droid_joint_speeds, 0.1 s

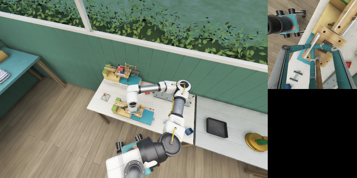R joints 87 47 -90 126 -94 90 -64, 344 -113 163, -1 -1 -100, 80 -60 -1, 2, tips 0 -11 199, 5 4 199, -4 4 199. Torso joints 395. Base. Camera 55 -29 1104, 48 -16 -86, -31 -95 0

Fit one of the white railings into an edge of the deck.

[-0.01, 0.01, 0.00, 0.02, -0.01, -0.01, 0.01, 1.00, 0.000, 0.000, 0.000, 0.000, 0.000, 0.000, 0.000, 0.000, 0.000, 0.000, 0.000, 0.000, 0.00]
